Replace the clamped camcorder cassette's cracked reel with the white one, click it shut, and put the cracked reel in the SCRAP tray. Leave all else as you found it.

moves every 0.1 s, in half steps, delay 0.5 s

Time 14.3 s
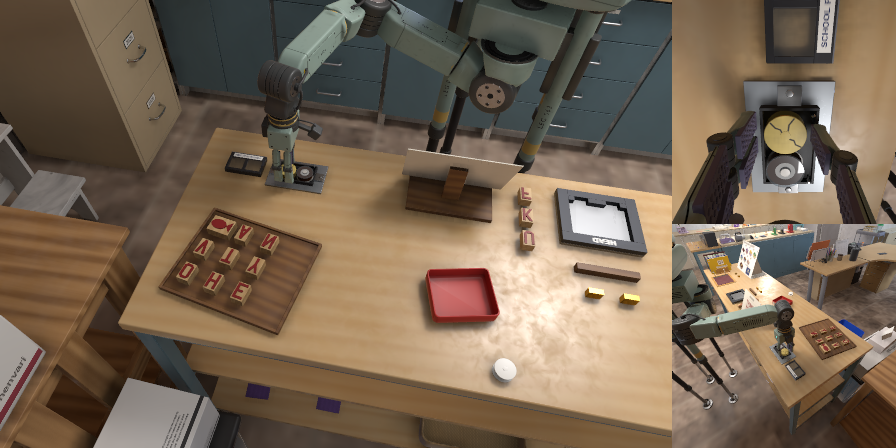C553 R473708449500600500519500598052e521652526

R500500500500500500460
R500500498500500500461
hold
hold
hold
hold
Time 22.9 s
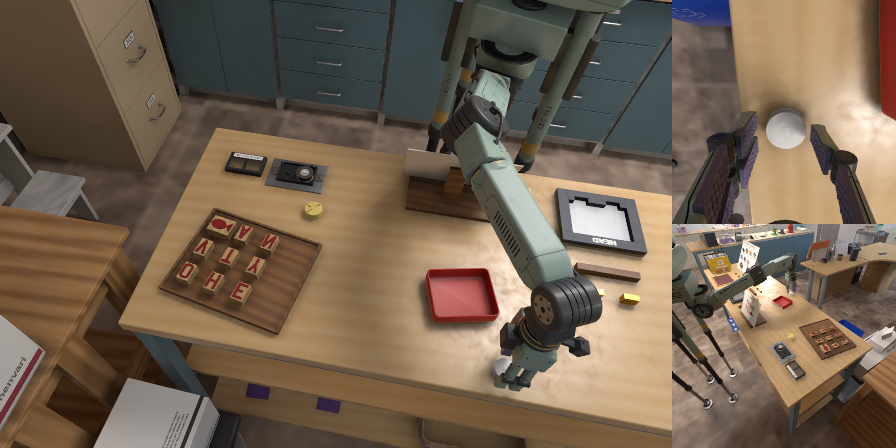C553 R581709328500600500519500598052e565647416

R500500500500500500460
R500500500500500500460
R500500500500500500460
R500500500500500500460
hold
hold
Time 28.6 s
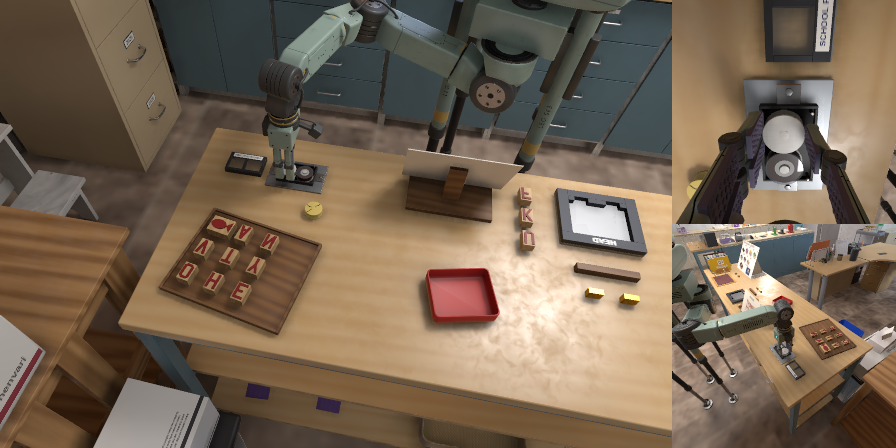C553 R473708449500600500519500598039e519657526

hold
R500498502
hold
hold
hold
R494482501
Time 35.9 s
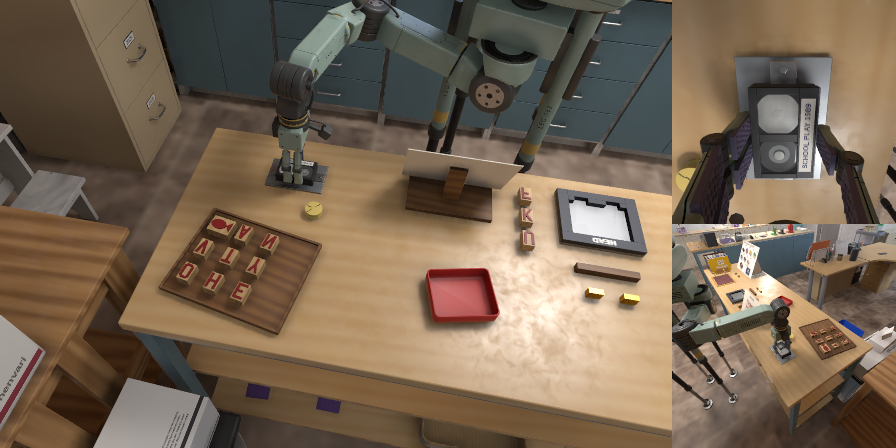C553 R479708449500600500519500598060e521657529

hold
R502480498
R504464489
R518464454
R533480416
R543492392
R543500392
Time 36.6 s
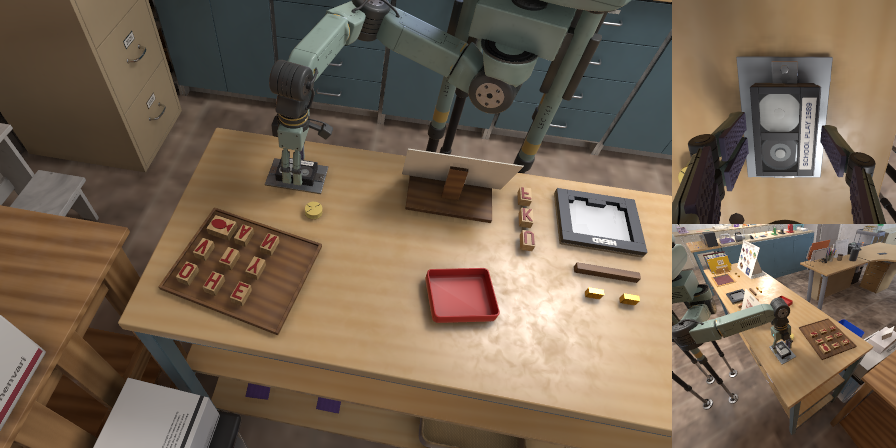C553 R479708449500600500519500598071e520657529

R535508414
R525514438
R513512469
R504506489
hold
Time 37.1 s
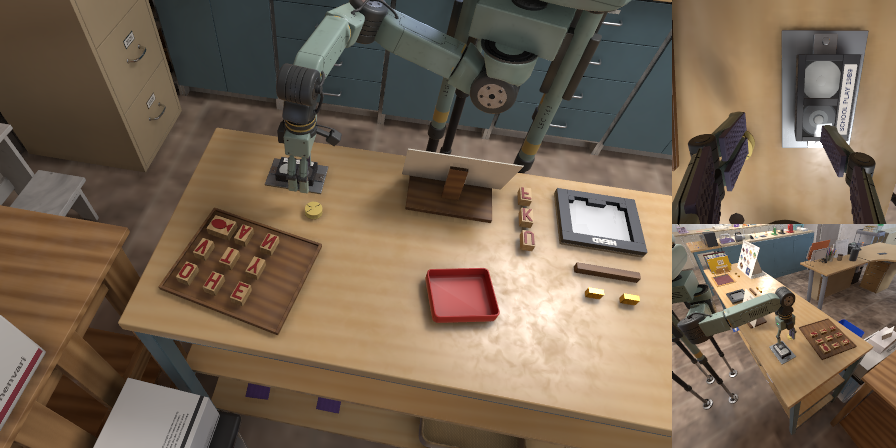C553 R484701435500600500519500598071e518653518

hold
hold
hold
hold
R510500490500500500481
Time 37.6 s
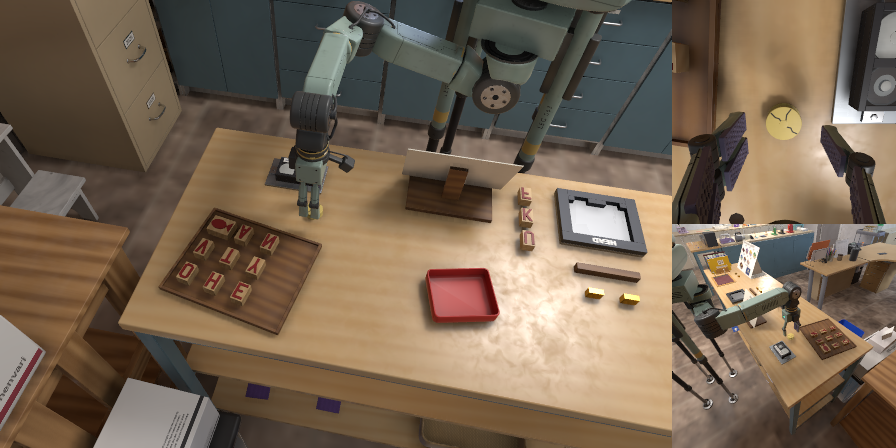C553 R490703421500600501519499598071e515653507

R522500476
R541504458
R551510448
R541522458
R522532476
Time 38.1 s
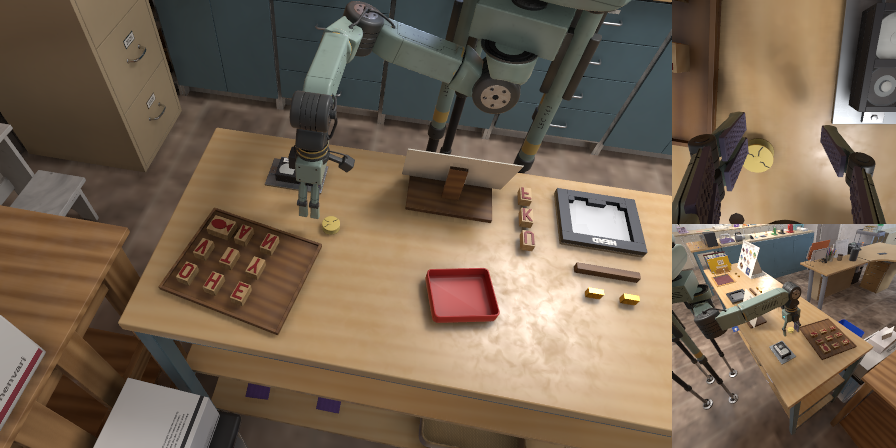C553 R490703421500600500519500598071e515653507

R507532493
R502524498
R500512500e500500502
Re502494502
hold
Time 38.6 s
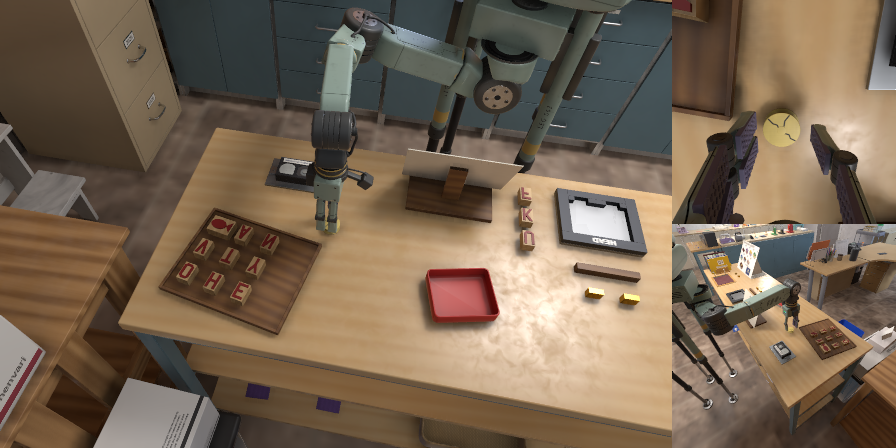C553 R499707411500600501519499598052e514653500

hold
R500500500500500500460
R500500500500500500460
R500500500500498500460
R500500500500498500460
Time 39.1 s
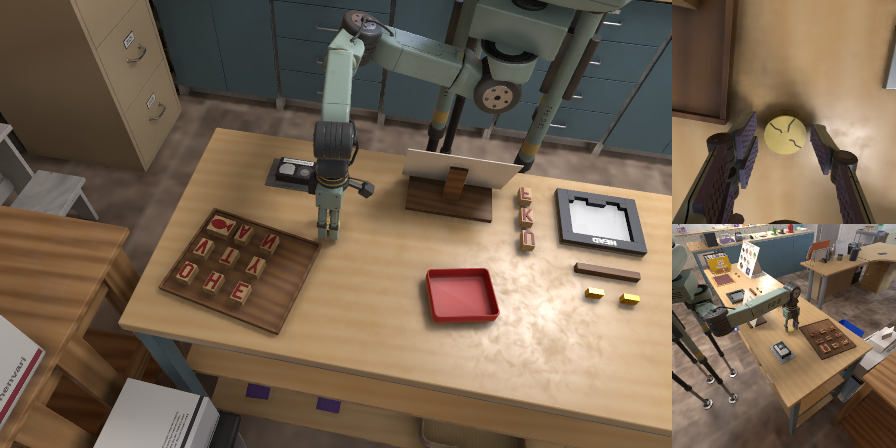C553 R500711410500600500519500598052e514654499

R500500500500500500461
hold
hold
hold
hold
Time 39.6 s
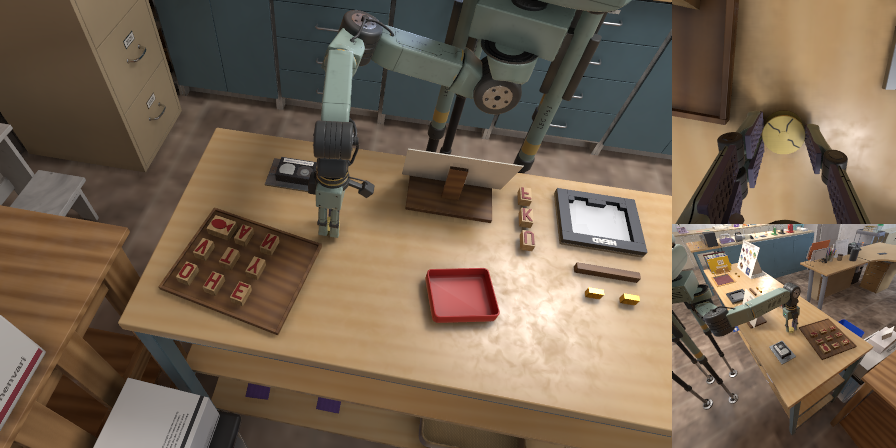C553 R500711410500600500518500598040e514654500

hold
R502478500
R506456497
R525436483
R549434466
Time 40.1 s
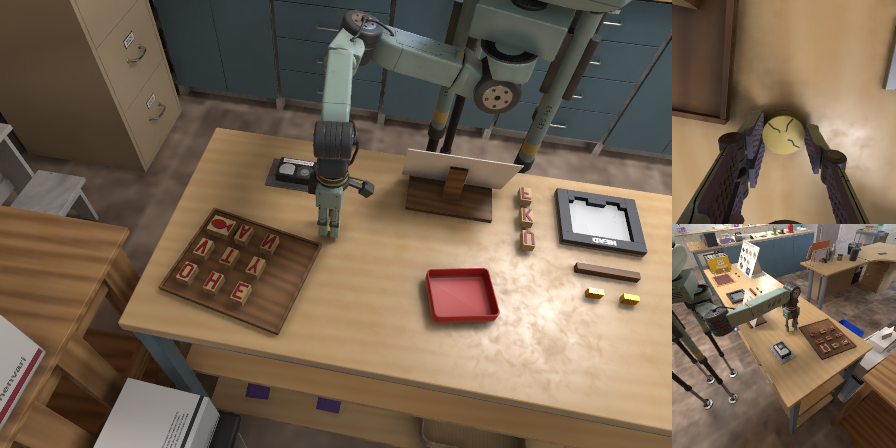C553 R500711410500600500519500598039e514654500

R570452450
R583476442
R592494438
R590498438
R590500438
R592500438
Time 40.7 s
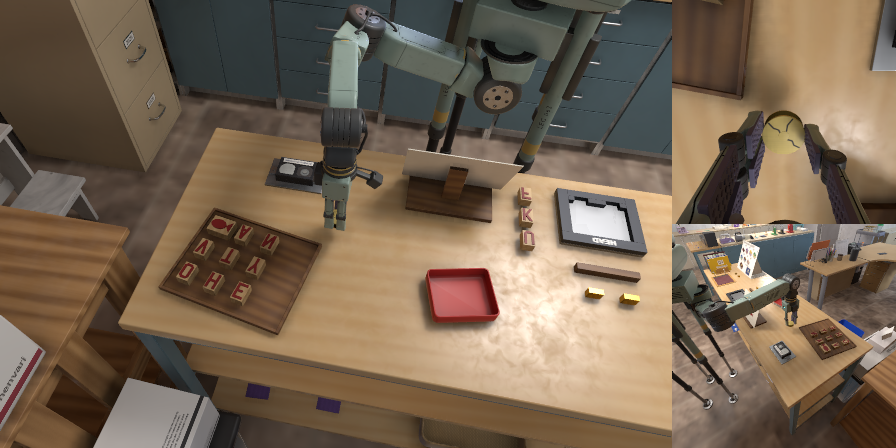C553 R505700407500600500519500598039e515649496

R592500438
R590500438e513516426
R590500436e515522420
R592502436
R592502438498500500500
